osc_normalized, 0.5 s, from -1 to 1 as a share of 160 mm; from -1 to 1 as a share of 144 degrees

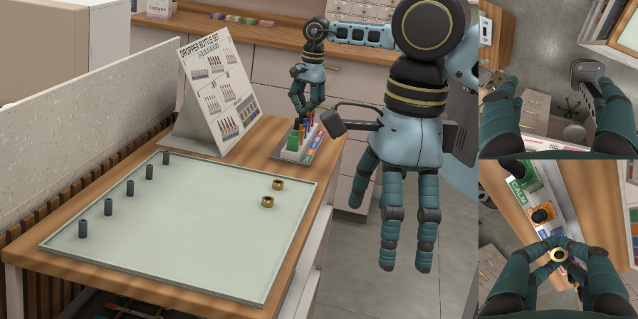R 250 -630 974, 0 0 -100, 72 -70 -1, 0, tips 19 -7 130, 19 6 129, -19 10 131, -19 -3 130. L 357 403 1162, 0 0 -100, 0 -100 0, 112, tips 19 66 131, 19 -66 131, -19 -66 131, -19 66 131. Base. Camera 585 973 1459, -10 -92 -38, -99 6 10

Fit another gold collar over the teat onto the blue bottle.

[0.001, 0.003, -0.051, 0.001, 0.001, 0.032, 0.99, 0.000, 0.000, 0.000, 0.000, -0.056, -0.027, 0.000, 0.000, 0.000, 0.000, -0.050, 0.000, -0.001, 0.002, 0.000, 0.000, 0.000, 0.000, -1.00, 0.000, 0.000, 0.000, 0.000, 0.000, 0.000, 0.000, 0.000, 0.000, 0.000, 0.000, 0.000, 0.000, 0.000, 0.000]
